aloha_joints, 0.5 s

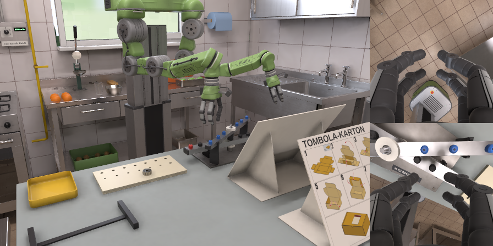R joints -9 1 80 25 131 134 -149, 554 -117 170, 0 1 -100, 32 -95 0, 38, tips 19 -27 147, 18 28 147, -18 27 147, -18 -28 147. L joints 38 -17 73 53 143 109 -117, 469 507 137, 24 23 -94, 71 -70 1, 18, tips 18 17 146, 18 -17 147, -18 -17 147, -18 17 147. Torso joints 847. Base. Camera 1433 -992 554, -73 61 -31, 64 77 -1
[0.655, -0.298, 1.278, 0.923, 2.499, 1.895, -2.048, 0.14, 0.018, 0.017, 0.146, 0.018, -0.017, 0.147, -0.018, -0.017, 0.147, -0.018, 0.017, 0.147, -0.165, 0.017, 1.395, 0.432, 2.285, 2.331, -2.593, 0.30, 0.019, -0.027, 0.147, 0.018, 0.028, 0.147, -0.018, 0.027, 0.147, -0.018, -0.028, 0.147, 0.847, 0.000, 0.000, 0.000]

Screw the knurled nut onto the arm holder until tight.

[0.654, -0.298, 1.277, 0.923, 2.499, 1.893, -2.047, 0.14, 0.018, 0.017, 0.146, 0.018, -0.017, 0.147, -0.018, -0.016, 0.146, -0.018, 0.016, 0.147, 0.085, -0.067, 1.414, 0.459, 2.324, 2.266, -2.662, 0.31, 0.019, -0.027, 0.147, 0.018, 0.028, 0.147, -0.018, 0.027, 0.147, -0.018, -0.028, 0.147, 0.847, 0.000, 0.000, 0.000]
